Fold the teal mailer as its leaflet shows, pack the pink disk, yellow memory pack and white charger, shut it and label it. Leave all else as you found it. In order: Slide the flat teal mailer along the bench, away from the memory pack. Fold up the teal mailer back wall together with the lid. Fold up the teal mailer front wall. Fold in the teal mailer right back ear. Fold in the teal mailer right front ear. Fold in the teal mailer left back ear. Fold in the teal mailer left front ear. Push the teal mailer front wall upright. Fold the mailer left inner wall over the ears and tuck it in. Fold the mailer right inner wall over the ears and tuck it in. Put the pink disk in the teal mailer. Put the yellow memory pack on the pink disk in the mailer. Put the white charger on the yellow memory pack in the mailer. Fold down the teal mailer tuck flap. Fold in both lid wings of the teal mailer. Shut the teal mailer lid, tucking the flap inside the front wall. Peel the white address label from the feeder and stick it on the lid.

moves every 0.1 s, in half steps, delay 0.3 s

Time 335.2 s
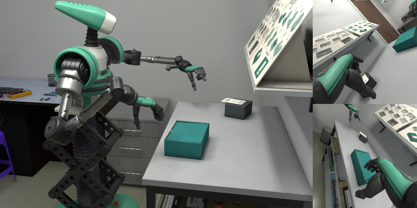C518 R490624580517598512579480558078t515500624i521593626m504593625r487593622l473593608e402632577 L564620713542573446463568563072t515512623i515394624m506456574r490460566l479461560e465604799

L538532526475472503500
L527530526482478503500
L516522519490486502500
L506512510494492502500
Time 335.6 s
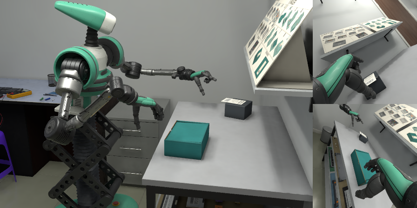C518 R490624580517598512579480558078t515500624i521593626m504593625r487593622l473593608e402632577 L574626716554560441452579537072t515512623i515394624m506456574r490460566l479461560e463620791

hold
hold
hold
hold
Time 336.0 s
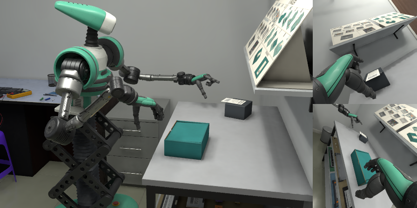C518 R490624580517598512579480558078t515500624i521593626m504593625r487593622l473593608e402632577 L577629719557558442448580529072t515512623i515394624m506456574r490460566l479461560e461624788

L509506494t500490501i500505501
L515514490t500485502i500510502
L517518489t500485501i500511501
L517518489t500488500i500513500
L517516489502500499500t500489500i500512500
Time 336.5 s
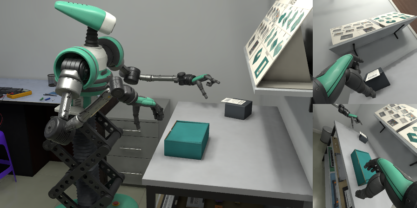C518 R490624580517598512579480558078t515500624i521593626m504593625r487593622l473593608e402632577 L578630718557558442448580529065t515507624i515397625m506456574r490460566l479461560e462625788

L517516489t500488500i500512500
L517516489t500487500i500513500
L517518489t500489500i500512500
L517516489t500500499i500502500
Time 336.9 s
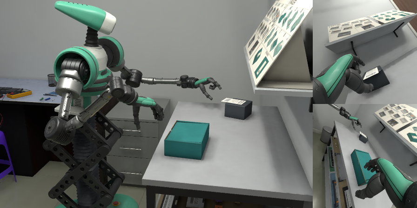C518 R490624580517598512579480558078t515500624i521593626m504593625r487593622l473593608e402632577 L582634715557558442449580530038t515489625i515415625m506456574r490460566l479461560e466628782

L515516490t500495499i500506499m500500498r500500498l500499498
L510508494t500499500i500503500m500501500r500500499l500499500
Lm500500501
Lt500498500i500502500m500500501
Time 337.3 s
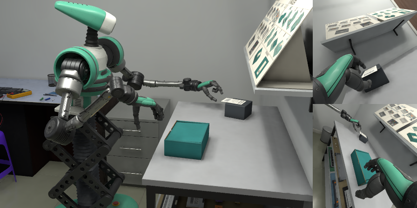C518 R490624580517598512579480558078t515500624i521593626m504593625r487593622l473593608e402632577 L586638713557558442449580530027t515482624i515424625m506456574r490460566l479461560e468631776

Lt501491498i501509498m500500498r500500498l501500498
Lt500498500i500502500m500500499r500500501l501500500
L500500500499500498500t500494499i500506499m500500498r500500499l500500499e494514485
Lt499504501i499495501m500500502r500500502l500500501e491526471
L501498502r500500501e490530463
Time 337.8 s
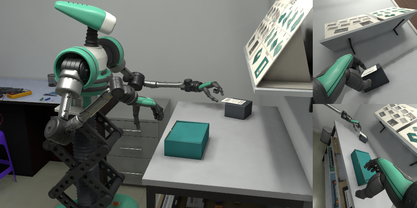C518 R490624580517598512579480558078t515500624i521593626m504593625r487593622l473593608e402632577 L586639712557558442449580530016t516475623i516432624m506457573r490460565l479460559e469631776

Le490530459
L501498504500498500500e492530452
Le492530447
L501500502e494528442
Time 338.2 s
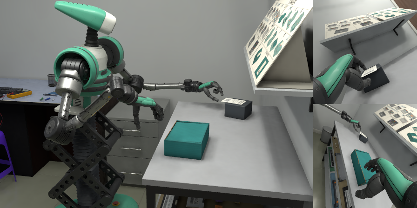C518 R490624580517598512579480558078t515500624i521593626m504593625r487593622l473593608e402632577 L586638712557558441449581530019t515477624i515429625m506457574r490460566l479461559e467637768

Le498520456
L501500502
hold
hold
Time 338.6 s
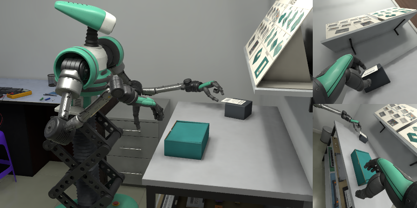C518 R490624580517598512579480558078t515500624i521593626m504593625r487593622l473593608e402632577 L586639712557558441449581530020t515478624i515428625m506457575r490460566l479461560e466643757

hold
L510500492
L520500486
L528500483
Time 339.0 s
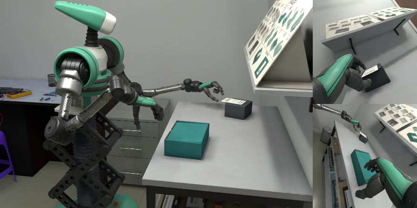C518 R490624580517598512579480558078t515500624i521593626m504593625r487593622l473593608e402632577 L586639712557558442449581530020t515478624i515428625m506457575r490460566l479461560e466643757

L528502483
L526500483
L524500484
L515500490
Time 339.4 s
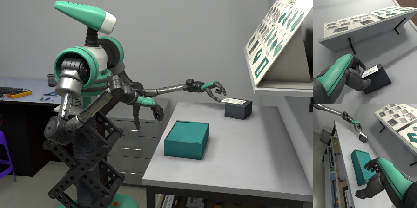C518 R490624580517598512579480558078t515500624i521593626m504593625r487593622l473593608e402632577 L591639709557558441449581530020t515478624i515428625m506457575r490460566l479461560e471641753

hold
hold
hold
hold
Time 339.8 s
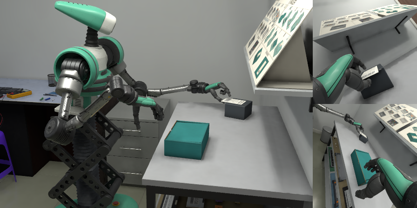C518 R490624580517598512579480558078t515500624i521593626m504593625r487593622l473593608e402632577 L595639707557558441449581530020t515478624i515428625m506457575r490460566l479461560e474639751

hold
L499500503
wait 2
L500498500
hold
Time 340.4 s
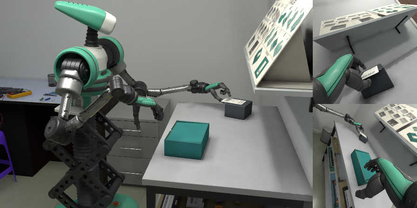C518 R490624580517598512579480558078t515500624i521593626m504593625r487593622l473593608e402632577 L595639707557558441449581530020t515478624i515428625m506457575r490460566l479461560e474639751

Lt501497500i500502500
Lt501495500i500504500
Lt500495500i500504500
Lt500496500i500504500
Lt500496500i500504500
Li500504500
Lt500496500i500504500
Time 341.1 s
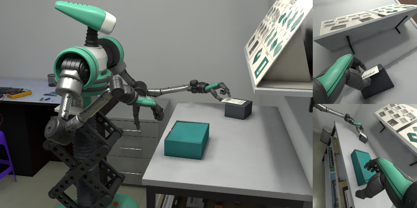C518 R490624580517598512579480558078t515500624i521593626m504593625r487593622l473593608e402632577 L595639707557558442449581530013t515473624i515432625m506457575r490460566l479461560e474639751

Lt500497500i500504500
Lt500497500i500505500
Lt499496500i500505500
Li500505500
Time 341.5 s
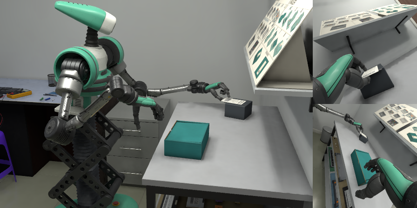C518 R490624580517598512579480558078t515500624i521593626m504593625r487593622l473593608e402632577 L595639707557558442449581530007t515469624i515436625m506457575r490460566l479461560e474639751

Lt500496500i501505500
Lt500496500i500505500
Lt500496500i500505500
Lt500496500i501505500
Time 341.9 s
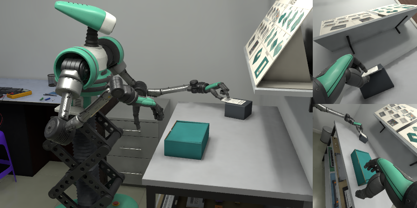C518 R490624580517598512579480558078t515500624i521593626m504593625r487593622l473593608e402632577 L595639707557558442449581530000t515465624i516442626m506457575r490460566l479461560e474639751

Lt500496500i501505500
Lt500495500i500502500
Lt501495498i501507497m500500499r500500499
Lt501489495i502512495m500500497r500500497l500500498
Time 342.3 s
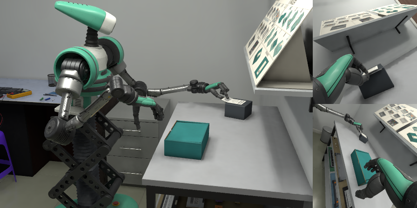C518 R490624580517598512579480558078t515500624i521593626m504593625r487593622l473593608e402632577 L595639707557558441449581530000t515461625i517446626m506457575r490460566l479461560e474639751

Lt502485493i503518492l501500497
Li503516493m500500497r500500497
Rt500503500i500499500m500497500r500497500l500497501 L498498501t501486495i501516493m500500497r500500497l501499498
Rt500509500i500493500m500492500r500492500l500491502 L496486500m500500497r500500497l501500498
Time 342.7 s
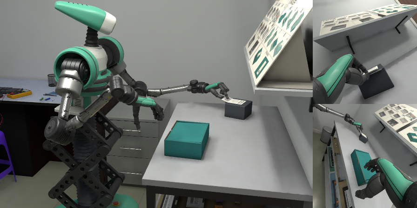C518 R490624580517598512579480558078t515500624i521593626m504593625r487593622l473593608e402632577 L595639707557558442449581530000t515460624i517447626m506457573r490460564l478460558e474639751

Rt500512500i500490500m500488500r500488500l500488501 L494472502t502487495m500500497r500500497l500500498
Rt500512500i500490500m500488500r500488500l499490500 L493456505m500500497r500500497l500500498
Rt500511500i500490500m500488500r500488500 L491448504t504490496i501512495m500500497l500500498
Rt500510500i500489500m500488500r500488500l499493499 L489438504t504493497i500510496m500500497r500499497l500499498
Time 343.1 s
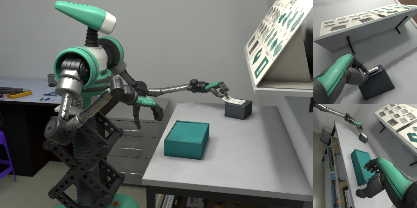C518 R490624580517598512579480558064t515508624i521587626m504586626r487586622l473584611e402632577 L595636707557558442449581530000t514458623i518449625m506457569r490460561l479460555e474639752

Rt500509500i500488500m500488500r500489500l500491500 L487432505m500500497l500499498
Rt500509500i500489500m500494500r500495500l500496500 L478426504503500501500l500499498
Rt500503500m500496500r500496500l500496500 L467428493503500503500t505491498i501509497m500499498r500499499
Rt500503500m500498500 L457446461508498510500
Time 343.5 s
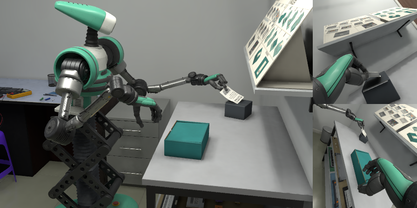C518 R490624580517598512579480558037t515520624i521574626m504571626r487571622l472574609e402632577 L593624708557558442449581530000t513459623i517449625m506457565r490460557l478459553e474637758

Ri500497499 L450464427513494516500t506490497i502509496m500499499r500498499l500499499e504498494
Rt500508498i500495498m500497499 L448474406517492521500i502510496m500499499e511508461
Rt500502500i500499500m500499500 L448478400517490521500t506489496i502512495
Ri500502500 L448484400513488516500t505488495i502514494r499499500
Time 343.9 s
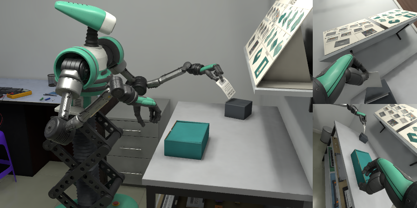C518 R490624580517598512579480558028t515524625i521567626m504567626r487568622l472570609e402632577 L585613703555564446444576533000t513459624i517449625m506456563r490459557l478459551e474635763

Ri500503501m500501500 L448486400506488510500t505487495
L446494401502490506500t506487495
L445496399498490501500e494510451
L445500397495490498500e505496479
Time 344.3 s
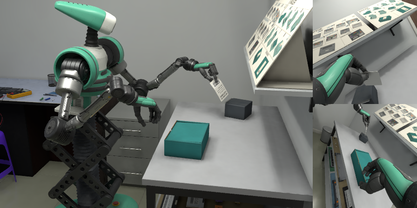C518 R490624580517598512579480558024t515527624i521566625m504566625r487567622l472570609e402632577 L572609679549576458431563535000t514459623i517449625m506455562r490457556l478458551e477638748

L445500397493490494500e517488489
L447504398493492494500e525482486
R504498499500498500500 L446504396491492495500e530476478
R525496486499490503500 L445504397491492493500e533470470
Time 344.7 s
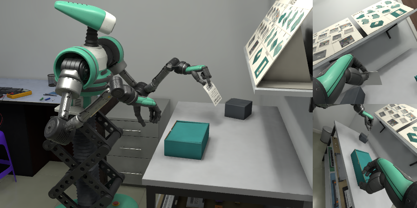C518 R490624580517598512579480558025t515527624i521567626m504567625r487567622l472570609e402632577 L562609660553575460430565530000t514458623i517449625m506455562r490457556l478458551e476639741

R545496474496480506500 L445508397490492491500e522476453
R563496462494474507500 L447512398489492489500e498494430
R571496457492472507500 L447512398489490487500e478506416
R572494454493470509500 L445512397489490487500e487492419
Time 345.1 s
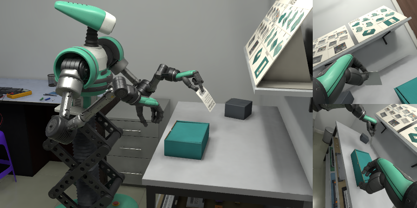C518 R493624578514598512576481562025t515527624i521567626m504567625r487567622l472570609e405630575 L551609638560570461432570521000t514458623i517449625m506455562r490457556l478458551e482634736

R574492454493470509500 L442512396489492487500e511462425
R575492455492470507500 L443514398489492487500e521442423
R574494458492470507500 L447516405489492487500e515434419
R567494463494472507500 L459518428492494490500e504446434
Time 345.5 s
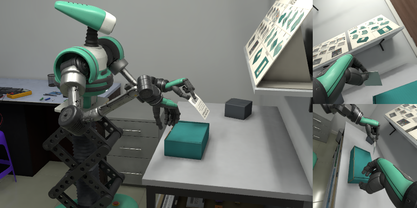C518 R510623567504600509559490580025t515527624i521567626m504567625r487567622l472570609e427613566 L538612612570559460439579509000t514458623i517449625m506455562r490457556l478458551e482630716

R559494470493476505500 L470520456494498496500e498466458
R547494477493480503500 L477520475497498499500t507487495e496480474
R526494490494488502500 Le499490486
L497502497500500500500
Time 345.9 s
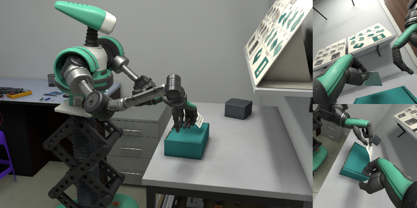C518 R524622558497600506542496591025t515527624i521567626m504567625r487567622l472570609e450599571 L529615596577550460446584500000t514458623i517449625m506455562r490457556l478458551e483618702

hold
hold
hold
hold
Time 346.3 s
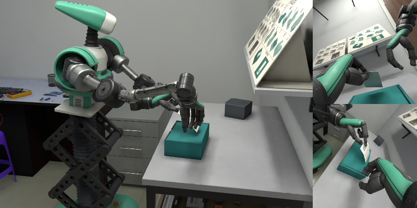C518 R527621557495600503537499593025t515527624i521567626m504567625r487567622l472570609e456592574 L528617595578549460447585500000t514459623i517449625m506455562r490457556l478458551e483617700

R501498504
hold
hold
R505502517 L504510500488496507500e498496494
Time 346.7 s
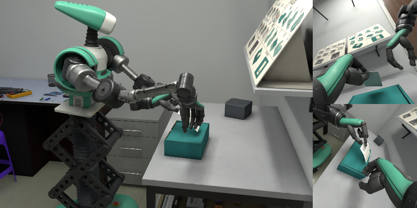C518 R527621557496600503538499593025t515527624i521567626m504567625r487567622l472570609e456592574 L528617595578549460446584500000t514459623i517449625m506455562r490457556l478458551e483617700

R511506534 L510520503475492514500e496494491
R514508540 L510524503477492513500t508487495e492500490
R515506539 L507524502484496508500e489506494
R515504539 L503524501493498503500e490508497
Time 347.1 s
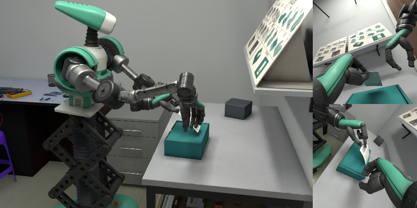C518 R529622561496600503538499593025t515527624i521567626m504567625r487567622l472570609e456595574 L529619595576549458443581491000t514459623i517449625m506455562r490457556l478458551e483617699

R513506538 L497526503497498499500e493510498
R513506538 L493526503498500494500
R513506538 L488524503497500493500
R513506538 L486524503497500493500
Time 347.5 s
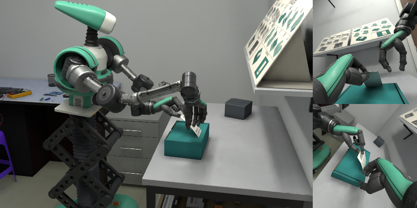C518 R532624569495600503537499593025t515527624i521567626m504567625r487567622l472570609e456599575 L529624595576548456441579483000t515459623i517449625m506455562r490457556l478458551e481618698

R512508536 L485524506498500490500
R510510531 L485522506498500490500
R508514525 L484524504496500491500e482518498
R506516521 L486526503495500487500e477520496
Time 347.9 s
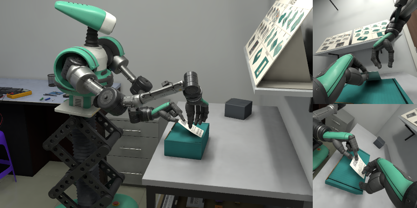C518 R534625577495600503537499593025t515527624i521567626m504567625r487567622l472570609e457602577 L527629596579542455446582482000t515459623i517449625m506455562r490457556l478458551e479621698

R505516517 L488524503496500484500e479516495
R502510510 L493514503498500490500
L496506501
hold
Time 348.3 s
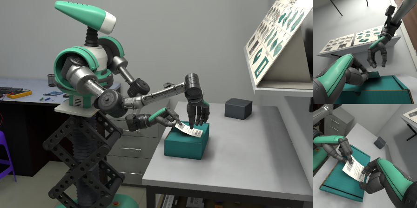C518 R536628582495600503537499593025t515527624i521567626m504567625r487567622l472570609e457605579 L524634597582533454454586480000t515459623i517449625m506455562r490457556l478458551e475624698

hold
hold
R500498500500498500500
R502502506
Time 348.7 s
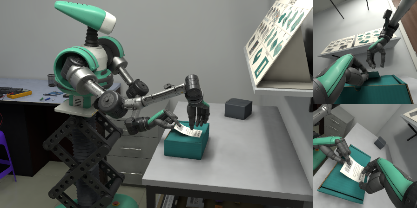C518 R536629582496600503537499593025t515527624i521567626m504567625r487567622l472570609e457605579 L524635597583532454455587479000t515459623i517449625m506455562r490457556l478458551e474625697

R505510519 L498498501
R507518528 L496498501e493512503
R507518529 L497498503e489516504
R509516529 L497498503e493510503
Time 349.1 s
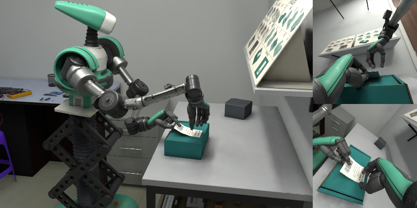C518 R537630584496600503537499593025t515527624i521567626m504567625r487567622l472570609e457606579 L523635597583532454455587480000t515459623i517449625m506455562r490457556l478458551e474625697

R509516529 L496498501e496504501
R505516524 L496500501e499504498
hold
hold
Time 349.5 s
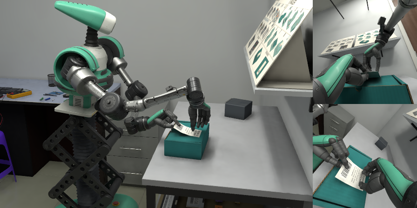C518 R538634590495600503537499593025t515527624i521567626m504567625r487567622l472570609e458608581 L523635597583532454455587480000t515459623i517449625m506455562r490457556l478458551e473627698

hold
hold
hold
hold
hold
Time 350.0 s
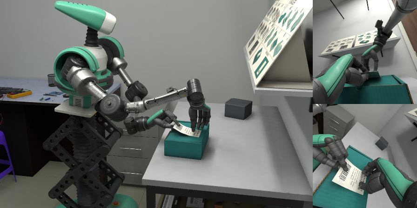C518 R539635592496600503537499593025t515527624i521567626m504567625r487567622l472570609e458609582 L523635597583532454455587480000t515459623i517449625m506455562r490457556l478458551e473627698

R501506497
R506514498
R506518500 L500500500
R503514501
R500514500
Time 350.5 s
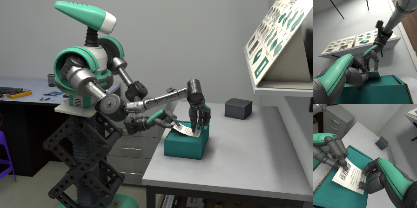C518 R539637591496600503537499593025t515527624i521567626m504567625r487567622l472570609e458609582 L522635597583532454455587480000t515459623i517449625m506455562r490457556l478458551e473627698

R499514498
hold
hold
L500496500t504493498i501507497
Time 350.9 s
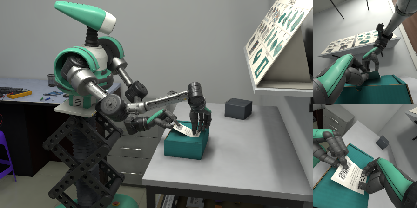C518 R540638591496600503537499593025t515527624i521567626m504567625r487567622l472570609e458610582 L523635597583532454455587480000t515459623i517449625m506455562r490457556l478458551e473627698

L500492500t500501500i500501500
Rm499500501 Li500499500
Rt499500500 Lt500501500i500498500
Lt501501500i500497500
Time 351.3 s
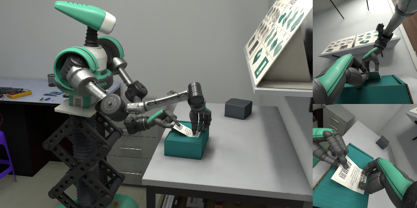C518 R540638591496600503536499593025t515527624i521567626m504567625r487567622l472570609e458610582 L523634597583532454455587480000t514460624i517449625m506455562r490457556l478458551e473627698

Rm500501501 L499498498t501502500i500496500
R499512498 Lt501507500i499492500m500501504r500502503l500502503
Lt502509500i499492500r500501503l500501503
Lt502509500m500501508r500502506l501502506
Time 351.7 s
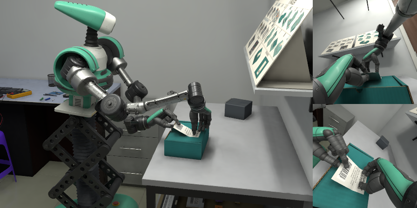C518 R540638591496600503536499593025t515527624i521567626m504566625r487567622l472570609e458610582 L523634598583532454455587480000t514462624i517446625m506455562r490457556l478458551e473627699

L499500498t503507500i499497500m500500505r500500504l501501503
Rm500502501 Lt503505500m500500504
Lt504502500m500500502r500500502l500500502
Rt500501500m500502502 Lm500500502r500500502
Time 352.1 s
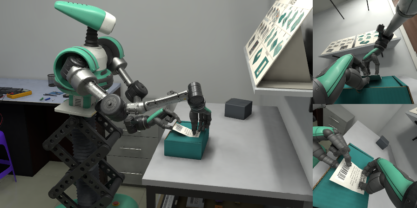C518 R540638591496600503536499593025t515526624i521567626m504566625r487567622l472570609e458610582 L523634598583532454455587480009t513472624i516438625m506456570r490459562l478460556e473627699

Lt504499500m500500502r500500502
Lt504499501m500500502r500500502l501500502
Lt504498501m500500502
Rt500502500m499503502 Lt503498501
